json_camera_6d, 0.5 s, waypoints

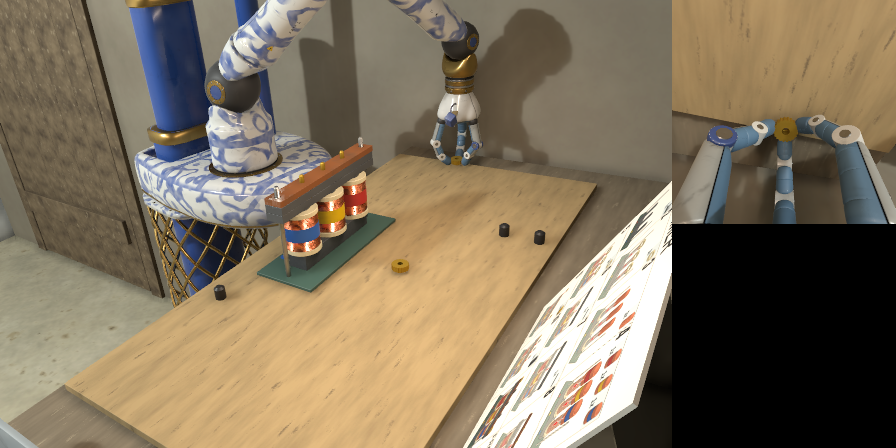R 270 -147 1263, 8 88 46, -62 -32 72, 20, tips 0 -19 146, 20 11 146, -11 7 145. Base. Camera 498, -9 -88 -46
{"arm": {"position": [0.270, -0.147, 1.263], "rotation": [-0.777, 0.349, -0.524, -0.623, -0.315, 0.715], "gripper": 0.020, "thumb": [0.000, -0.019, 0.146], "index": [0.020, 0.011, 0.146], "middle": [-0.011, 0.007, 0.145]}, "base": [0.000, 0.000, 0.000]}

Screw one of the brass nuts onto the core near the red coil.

{"arm": {"position": [0.271, -0.147, 1.263], "rotation": [-0.778, 0.348, -0.523, -0.623, -0.317, 0.715], "gripper": 0.005, "thumb": [0.001, -0.002, 0.137], "index": [-0.001, -0.007, 0.131], "middle": [-0.003, 0.005, 0.141]}, "base": [0.000, 0.000, 0.000]}
